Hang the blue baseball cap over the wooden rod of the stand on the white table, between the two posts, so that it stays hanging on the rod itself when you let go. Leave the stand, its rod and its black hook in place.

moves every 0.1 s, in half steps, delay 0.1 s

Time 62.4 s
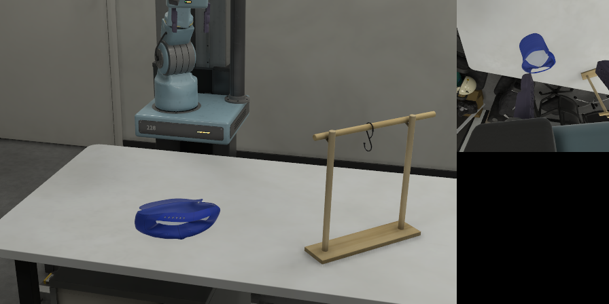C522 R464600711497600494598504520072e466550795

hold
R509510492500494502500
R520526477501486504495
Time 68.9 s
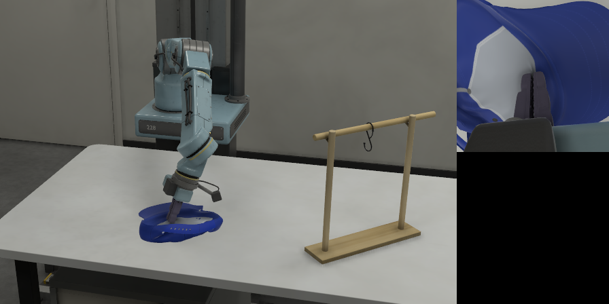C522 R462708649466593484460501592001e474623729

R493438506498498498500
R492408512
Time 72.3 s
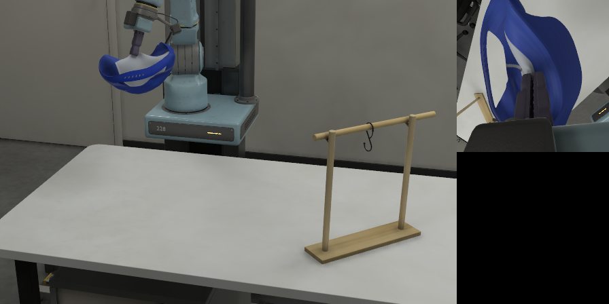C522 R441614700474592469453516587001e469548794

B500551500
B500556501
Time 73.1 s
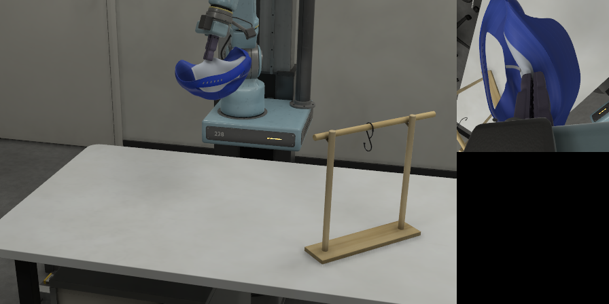C522 R492614687475592469453516587001e521548781

B500568501
B501567500
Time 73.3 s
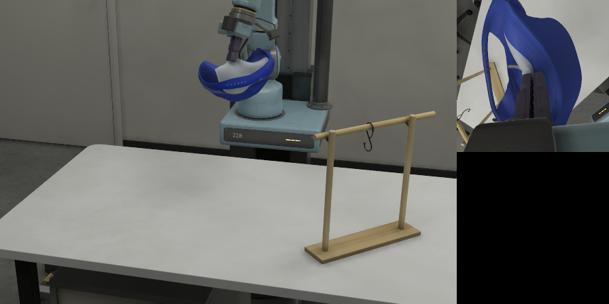C522 R507614684475592469453516587001e536548777

B501564501
B500561501
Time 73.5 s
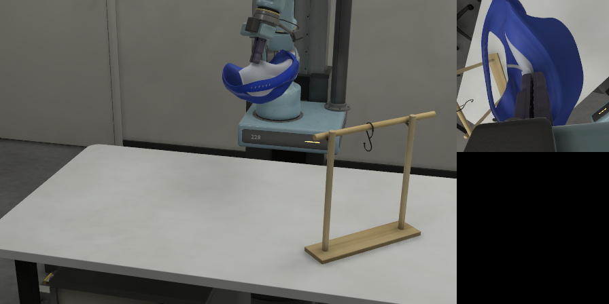C522 R521614680475592469453516587001e549548774

B500556501
B501551500
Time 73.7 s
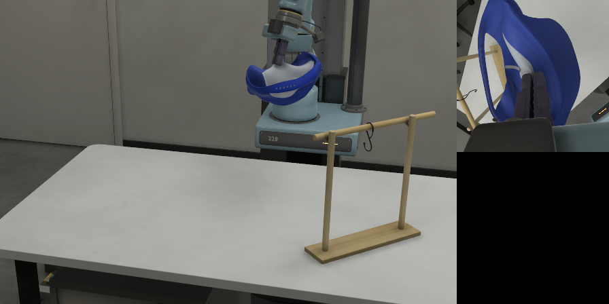C522 R535613677475592469452516586001e562548771

B501546500
B500540501
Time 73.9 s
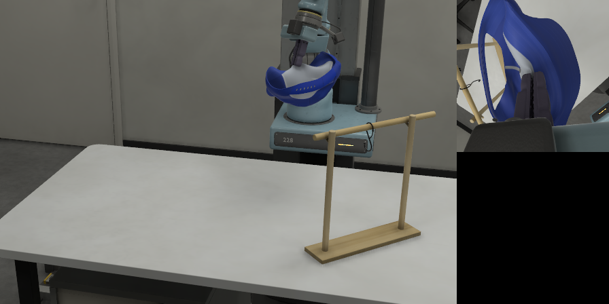C522 R545614674475592469452516586001e572548768

B500534501
B500527500
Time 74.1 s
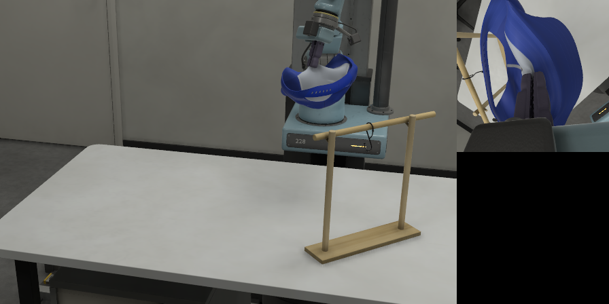C522 R553614672475592469452516586001e579548766

B500519500
B501511500
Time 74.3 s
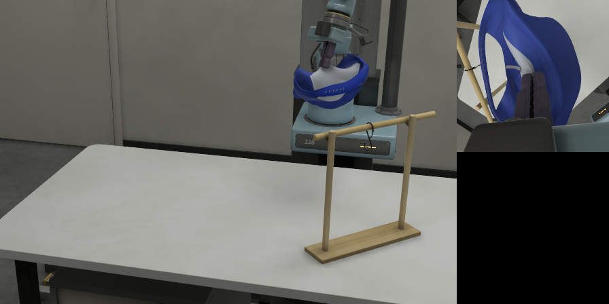C522 R559614671475592469452516586001e584548765

hold
hold
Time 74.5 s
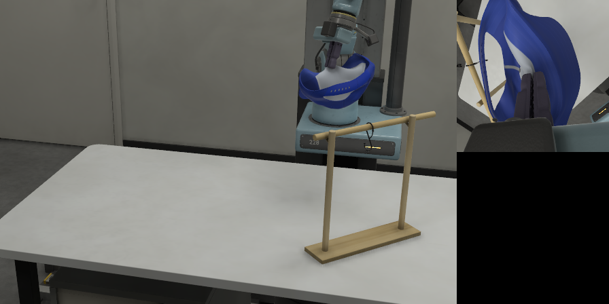C522 R560614670475592469452516586001e585548765

hold
hold
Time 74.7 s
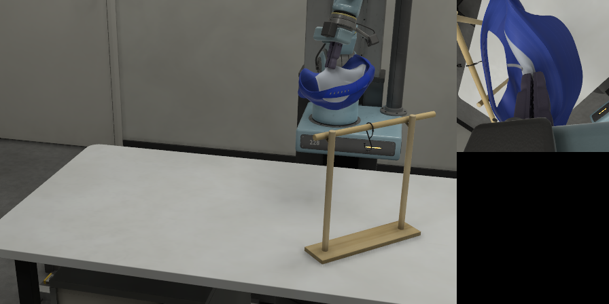C522 R560613671475592469452516586001e584548765

hold
hold
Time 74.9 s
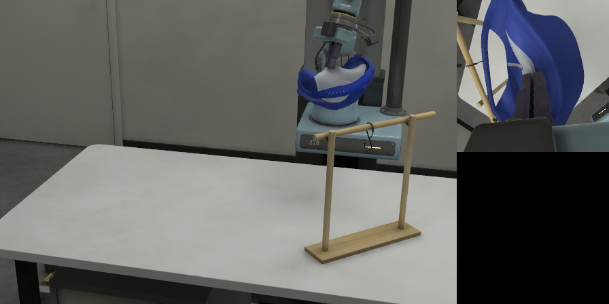C522 R560614671475592469452516586001e584548765

hold
hold
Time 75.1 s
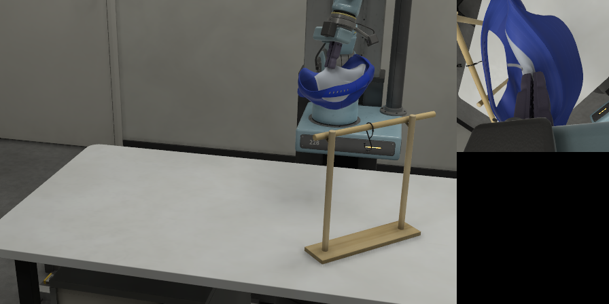C522 R560614671475592469452516586001e585548765

hold
hold
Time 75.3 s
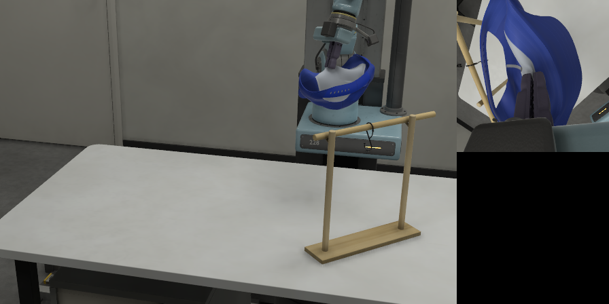C522 R560614671475592469452516586001e585548765

hold
R507490482500506500500
R515480462500514500500
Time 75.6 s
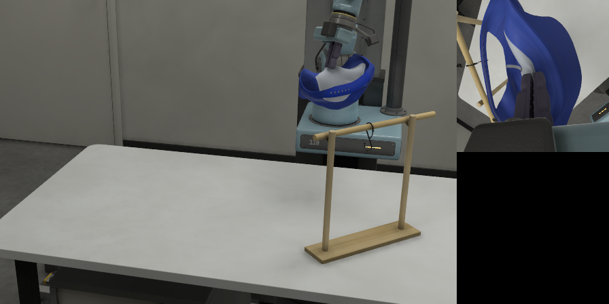C522 R560613670475592469453516587001e585549764

R525472438498520500500
R530464427498524500500
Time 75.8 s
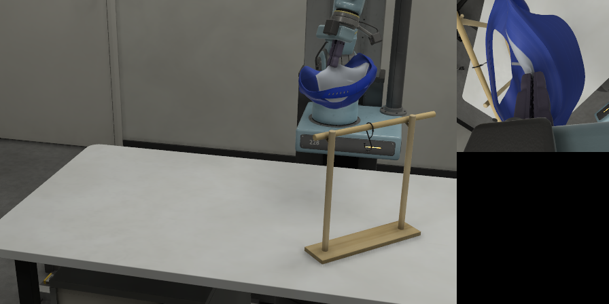C522 R562611665473592471459516590001e586551758

R535468418498522500500
R537478417498514500500
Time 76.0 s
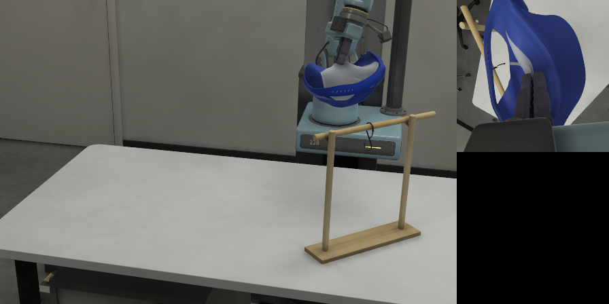C522 R566607657470591473467517593001e589555749

R537488417498508500500
R537494417
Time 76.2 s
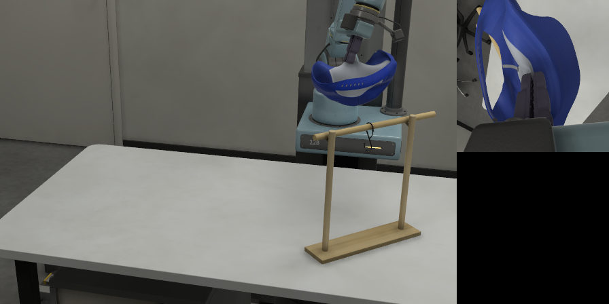C522 R570604648469591474471517594001e591560740

R537500419
R532506424
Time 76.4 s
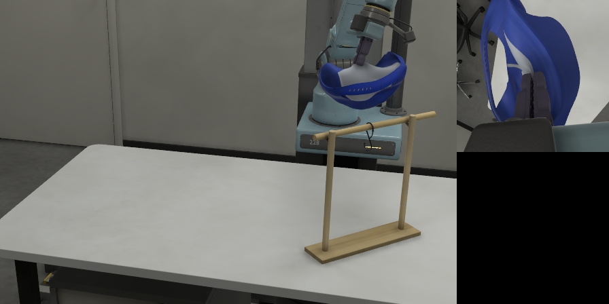C522 R574604639468591474472517594001e593567731

R527518440
R518536458
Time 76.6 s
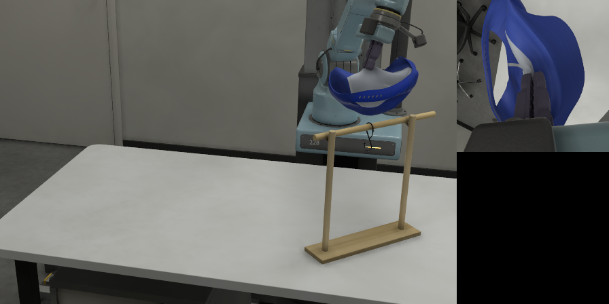C522 R578605631468591474472517594001e594573723

R510550480
R504562491
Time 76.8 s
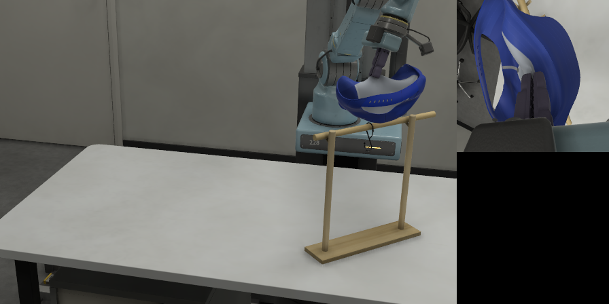C522 R579610627468591474472517594001e595576721

R504566497
R504564499
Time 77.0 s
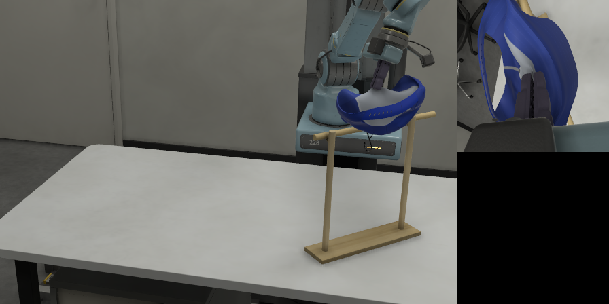C522 R580617626468591474472517594001e595576721

R502554500
R500540500
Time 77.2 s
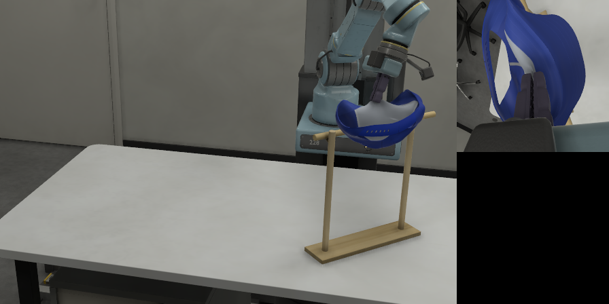C522 R580624626468591474472518594001e596576721

R500532500
R500526500
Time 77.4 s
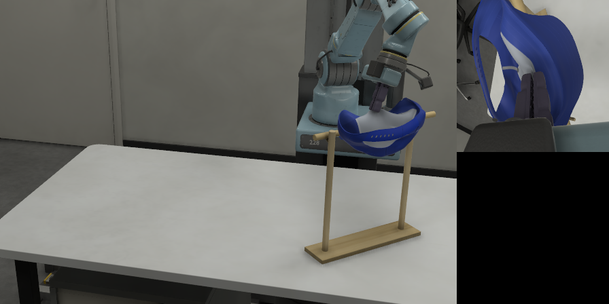C522 R580628626468591474472518594001e596576721

R500520500
R500514500
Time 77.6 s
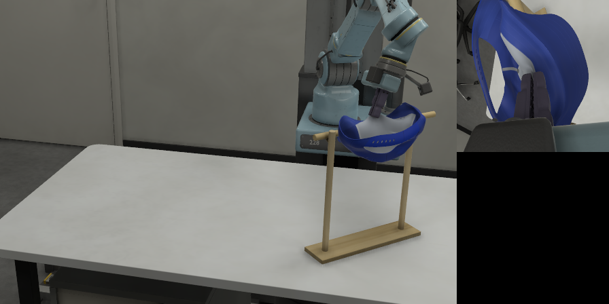C522 R580631626468591474472518594001e596576720

hold
R500502500
